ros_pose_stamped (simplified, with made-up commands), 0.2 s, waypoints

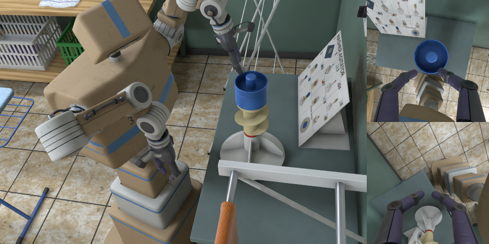R 299 -202 346, 0 0 -100, -96 27 0, 14, tips 0 -15 146, 0 15 147. L 349 192 470, 24 13 -96, 48 -88 0, 44, tips 0 30 146, 0 -30 146. Base. Camera 814 -750 1325, -42 55 -72, 86 50 -13
right_pose: {position: {x: 0.2994, y: -0.2018, z: 0.3464}, orientation: {x: -0.605, y: 0.796, z: 0.002, w: 0.001}}
right_gripper: {position: 0.0143}
right_thumb: {thumb_x: 0.0000, thumb_y: -0.0155, thumb_z: 0.1462}
right_index: {index_x: 0.0000, index_y: 0.0155, index_z: 0.1466}
left_pose: {position: {x: 0.3494, y: 0.1918, z: 0.4697}, orientation: {x: -0.960, y: -0.246, z: -0.132, w: 0.036}}
left_gripper: {position: 0.0436}
left_thumb: {thumb_x: 0.0000, thumb_y: 0.0303, thumb_z: 0.1457}
left_index: {index_x: 0.0000, index_y: -0.0298, index_z: 0.1463}
base: {forward: 0.0000, left: 0.0000, turn_left: 0.000}

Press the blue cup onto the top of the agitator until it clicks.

right_pose: {position: {x: 0.2997, y: -0.1997, z: 0.3467}, orientation: {x: -0.605, y: 0.796, z: 0.001, w: 0.001}}
right_gripper: {position: 0.0151}
right_thumb: {thumb_x: 0.0000, thumb_y: -0.0160, thumb_z: 0.1461}
right_index: {index_x: 0.0000, index_y: 0.0153, index_z: 0.1465}
left_pose: {position: {x: 0.2534, y: 0.2157, z: 0.4639}, orientation: {x: -0.999, y: -0.006, z: -0.049, w: 0.004}}
left_gripper: {position: 0.0437}
left_thumb: {thumb_x: 0.0000, thumb_y: 0.0298, thumb_z: 0.1457}
left_index: {index_x: 0.0000, index_y: -0.0296, index_z: 0.1462}
